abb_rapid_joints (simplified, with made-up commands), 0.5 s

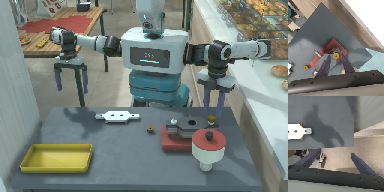R joints 146 80 -121 127 -73 98 -138, 343 -340 94, 14 1 -99, 8 -100 0, 128. L joints 131 58 -110 94 -68 104 13, 437 345 149, 0 0 -100, 37 93 0, 42. Torso joints 193. Base. Camera 1384 386 788, -81 -27 -52, -31 95 -3
T_ROB_R: MoveAbsJ [145.8,79.9,-120.7,127.1,-73.4,98.2,-138.1], v10, fine, tool0;
T_ROB_R: g_MoveTo 128.0;
T_ROB_L: MoveAbsJ [130.8,58.4,-109.9,94.3,-68.2,103.9,13.2], v10, fine, tool0;
T_ROB_L: g_MoveTo 42.0;
Set_torso [192.8];
Set_base [0.0,0.0,0.0];

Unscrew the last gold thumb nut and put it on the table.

T_ROB_L: MoveAbsJ [127.3,60.3,-109.1,97.2,-70.5,101.5,2.9], v60, fine, tool0;
Set_base [-0.1,0.0,0.0];
